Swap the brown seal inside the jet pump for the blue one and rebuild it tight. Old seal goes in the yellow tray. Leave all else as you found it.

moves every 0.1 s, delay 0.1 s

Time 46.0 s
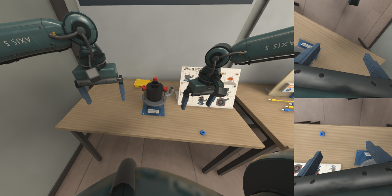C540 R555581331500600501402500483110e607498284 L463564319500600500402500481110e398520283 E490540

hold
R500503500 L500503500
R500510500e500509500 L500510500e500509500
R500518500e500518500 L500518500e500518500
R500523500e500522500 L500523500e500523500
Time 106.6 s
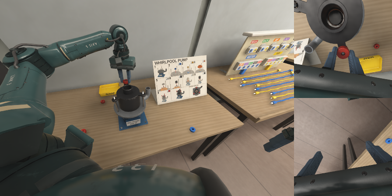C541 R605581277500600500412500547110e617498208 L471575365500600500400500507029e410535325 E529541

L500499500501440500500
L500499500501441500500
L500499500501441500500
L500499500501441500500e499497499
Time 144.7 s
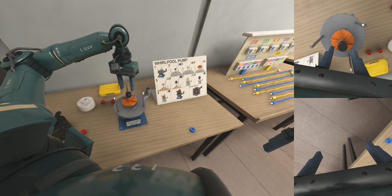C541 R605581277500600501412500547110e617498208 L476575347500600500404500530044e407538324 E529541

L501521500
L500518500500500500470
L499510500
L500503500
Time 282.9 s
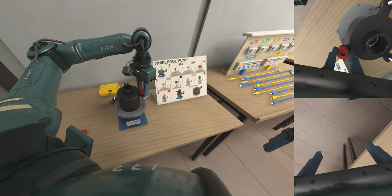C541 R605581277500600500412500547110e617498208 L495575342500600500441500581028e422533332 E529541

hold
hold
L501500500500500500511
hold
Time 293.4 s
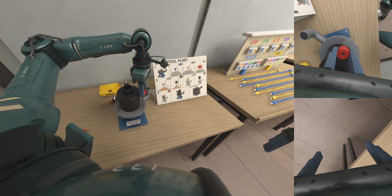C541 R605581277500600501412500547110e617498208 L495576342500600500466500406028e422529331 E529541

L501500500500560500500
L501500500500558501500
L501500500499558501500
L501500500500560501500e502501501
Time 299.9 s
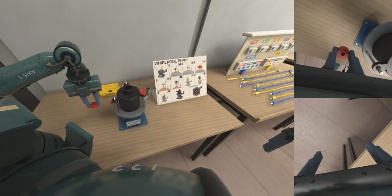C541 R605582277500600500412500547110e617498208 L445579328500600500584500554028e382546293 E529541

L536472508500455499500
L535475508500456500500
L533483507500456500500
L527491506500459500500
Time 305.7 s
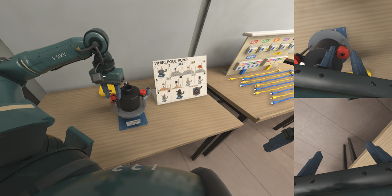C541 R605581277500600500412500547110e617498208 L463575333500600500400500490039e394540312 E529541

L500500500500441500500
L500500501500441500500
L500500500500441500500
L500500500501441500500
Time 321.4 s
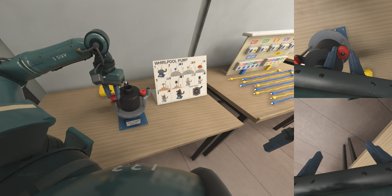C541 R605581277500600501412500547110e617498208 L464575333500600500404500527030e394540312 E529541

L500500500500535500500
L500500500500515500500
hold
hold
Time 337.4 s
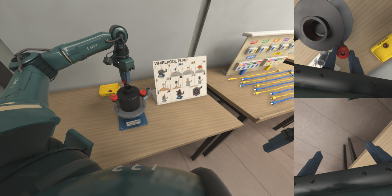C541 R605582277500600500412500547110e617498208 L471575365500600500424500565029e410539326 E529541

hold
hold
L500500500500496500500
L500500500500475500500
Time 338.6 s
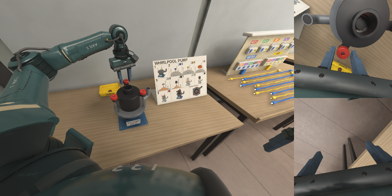C541 R605581277500600500412500547110e617498208 L471575365500600500428500430039e410538326 E529541

L500500500501441500500
L500501500500441500500
L500500500500440500500
L500500500500440500500
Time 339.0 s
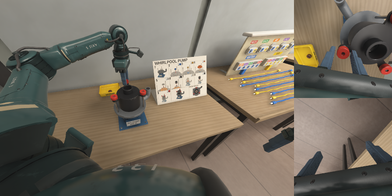C541 R605581277500600500412500547110e617498208 L471575365500600500520500402039e410538326 E529541

L500500500500441500500e499497499
L500500500500441500500
L500500500501441500500
L500500500501441500500
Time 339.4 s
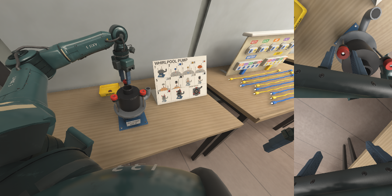C541 R605581277500600500412500547110e617498208 L471575365500600500584500445039e410537326 E529541

L500500500500440500500
L500500500500441500500e499497499
L500500500500441500500
L500499500500441500500
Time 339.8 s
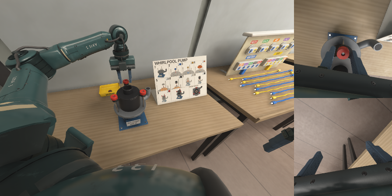C541 R605581277500600500412500547110e617498208 L471575365500600500591500541039e409536325 E529541

L500500500500445500477
L500500500500466500500
L500500500500488500500
hold
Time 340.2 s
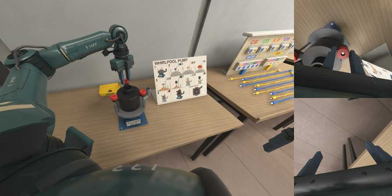C541 R605581277500600500412500547110e617498208 L471575365500600500548500587029e410536326 E529541

L500500500500504500500
L500500500500525500500
L500500500500548500500e499498499
L500500500500558500500
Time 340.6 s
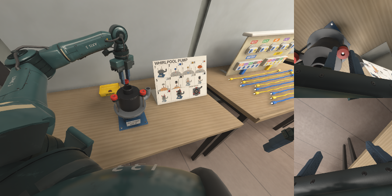C541 R605581277500600500412500547110e617498208 L471575365500600500561500579029e410537326 E529541

L500500500500558500500
L500500500500559500500
L500500500500559500500
L500500500500559500500
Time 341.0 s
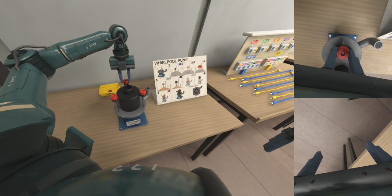C541 R605581277500600500412500547110e617498208 L471575365500600500600500503029e409537326 E529541

L500500500500559500500e500499500
L500500500500560501500
L500500500500559501500
L499500500499559500500
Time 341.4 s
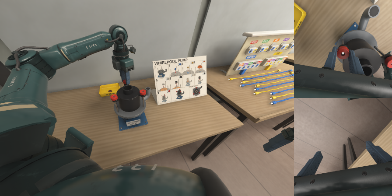C541 R605581277500600501412500547110e617498208 L471575365500600500556500417029e410537326 E529541

L499500500499559500500
L499500500500559501500e499498499
L500500500500559501500
L500500500499559501500
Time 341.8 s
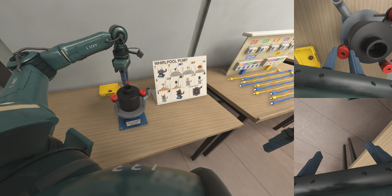C541 R605581277500600500412500547110e617498208 L471575365500600500471500404029e410537326 E529541

L499500500499560500500
L499500500499559500500
L499500500500559501500
L500500500500559501500e500499500
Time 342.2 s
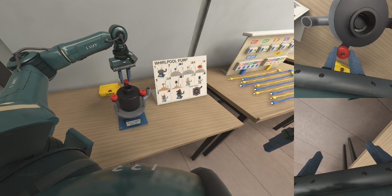C541 R605581277500600501412500547110e617498208 L471575365501600500412500453029e409538326 E529541

L500500500499560501500
L500500500500560501500
L500500500500555501500
L500500500500534501500
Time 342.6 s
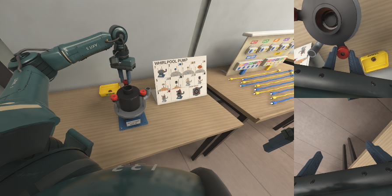C541 R605581277500600500412500547110e617498208 L471575365501600500413501549029e410539326 E529541

L500500500500512501500
hold
hold
L500500500500500500511
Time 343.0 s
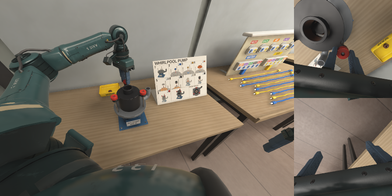C541 R605581277500600500412500547110e617498208 L471575365500600500425500566029e410539326 E529541

hold
hold
hold
L500500500500496501500
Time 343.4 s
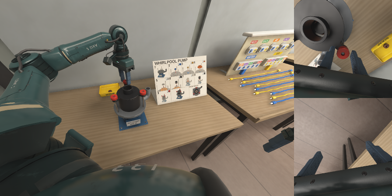C541 R605581277500600500412500547110e617498208 L471575365500600500425500566040e410539326 E529541

L500500500501475500500e499497499
L500500500501453500500
L500500500500442500500
L500500500500440500500
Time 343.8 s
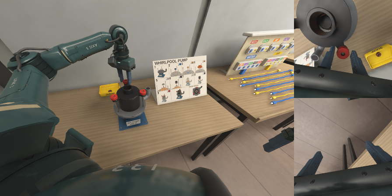C541 R605581277500600500412500547110e617498208 L471575365500600500403500523040e410538326 E529541

L500500500500442500500
L500500500500441500500e499497499
L500500500501441500500
L500500500501440500500
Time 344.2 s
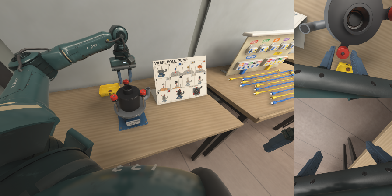C541 R605581277500600500412500547110e617498208 L471575365500600500414499448040e410538326 E529541

L500500500500441499500
L500500500500441499500
L500500500500441500500e499496499
L500500500500441500500
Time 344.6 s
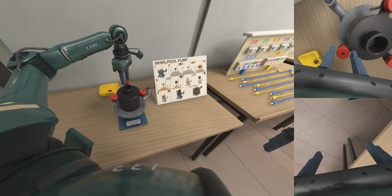C541 R605581277500600500412500547110e617498208 L471575365500600500487500401040e410538326 E529541

L500500500501441500500
L500500500501441501500
L500500500500441500500
L500500500500440500500
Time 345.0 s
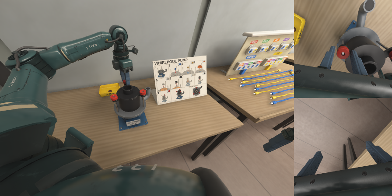C541 R605581277500600500412500547110e617498208 L471575365500600500577500436040e410537326 E529541

L500500500500441500500e499497499
L500500500500441500500
L500500500501441500500
L500500500501441500500
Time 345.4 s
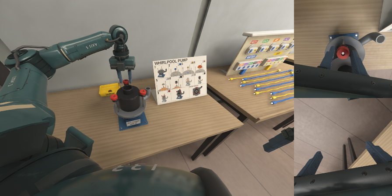C541 R605581277500600500412500547110e617498208 L471575365500600500598500519040e409537326 E529541

L500500500500440500500
L500500500500445500476e499497499
L500500500500465500500
hold
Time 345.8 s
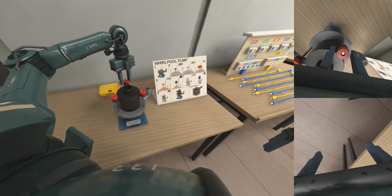C541 R605581277500600500412500547110e617498208 L471575365500600500552500585033e409536325 E529541

hold
L499500500500504500500
L500500500500525500500
L500500500500547500500
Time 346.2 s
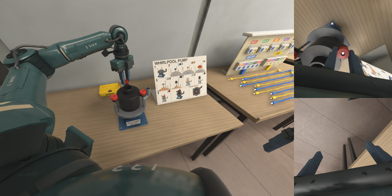C541 R605581277500600500412500547110e617498208 L471575365500600500555500584028e409536325 E529541

L500500500500557500500
L499500500500559500500
L499500500499560500500e500500500
L500500500499559501500
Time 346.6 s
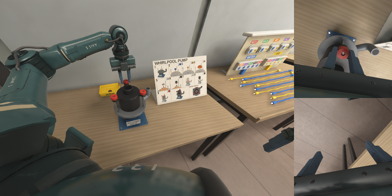C541 R605581277500600500412500547110e617498208 L471575365500600500597499525028e409537326 E529541

L500500500500558500500
L500500500500559500500
L500500500500560501500e502498501
L500500500500560500500
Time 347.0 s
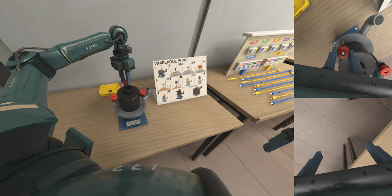C541 R605581277500600500412500547110e617498208 L471576365500600500573500432028e409537326 E529541

L500500500500559500500
L500500500500559501500
L500500500500559500500
L500500500500559500500
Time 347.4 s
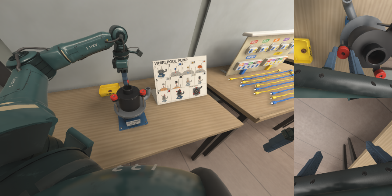C541 R605581277500600500412500547110e617498208 L471575365500600500493500400028e410538326 E529541

L500500500500559501500e500499500
L500500500499560500500
L500500500499559500500
L500500500500559500500
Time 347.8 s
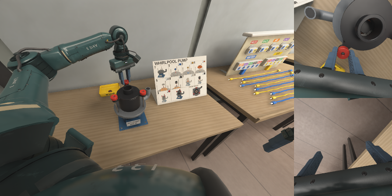C541 R605582277500600501412500547110e617498208 L471576365500600500418500443028e410539326 E529541

L500500500500560501500e499498499
L500500499500561501500
L500500500499561500500
L500500500499557500500
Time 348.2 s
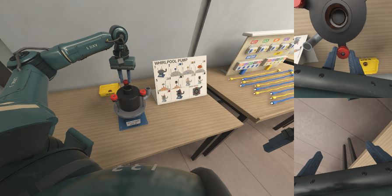C541 R605581277500600500412500547110e617498208 L471575365500600500404500527030e410538326 E529541

L500500500500536500500
L500500500500514500500
hold
hold
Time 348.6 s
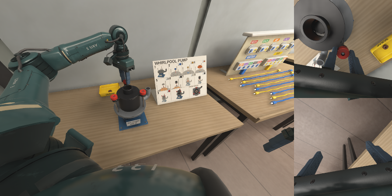C541 R605581277500600501412500547110e617498208 L471575365500600500423500564028e410539326 E529541

L500500500500502500516
hold
hold
hold
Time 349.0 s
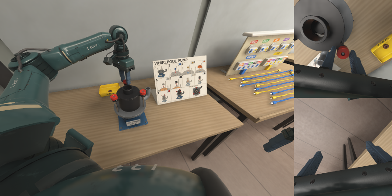C541 R605581277500600500412500547110e617498208 L471575365500600500424500565043e410539326 E529541

L499498500500500500516
L499489500500498500500
L497479499500495500500
L485478496500488500500
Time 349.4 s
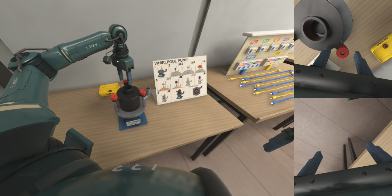C541 R605581277500600500412500547110e617498208 L471572365500600500423500564060e410537326 E529541

L470481493500481500500
L454486490500478500500
L444490488500477500500
L439495487500476501500
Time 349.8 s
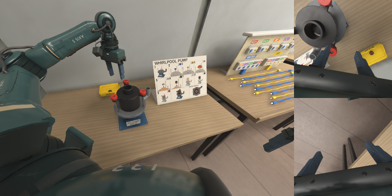C541 R605581277500600500412500547110e617498208 L459565362500600500410500544060e402537320 E529541

L440497487500477501500
L448500489500480500500
L457503491500483500500
L462506492499484500500
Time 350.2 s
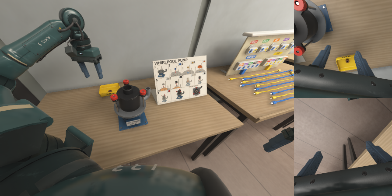C541 R605581277500600501412500547110e617498208 L431564356500600501400500508060e387542302 E529541

L466510492499482501500
L472512494500480501500
L485508497500487500500
L495503499
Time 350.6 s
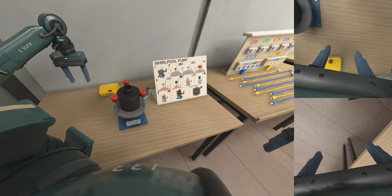C541 R605581277500600501412500547110e617498208 L419568353500600500401500483060e383543295 E529541

hold
hold
hold
hold
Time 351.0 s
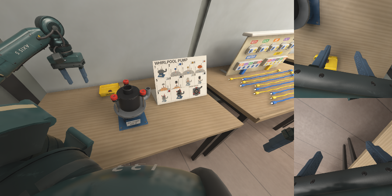C541 R605581277500600500412500547110e617498208 L417568352500600500402500480060e382543294 E529541

hold
hold
hold
hold
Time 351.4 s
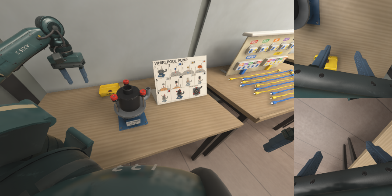C541 R605581277500600500412500547110e617498208 L417568352500600500402500480060e382543294 E529541

hold
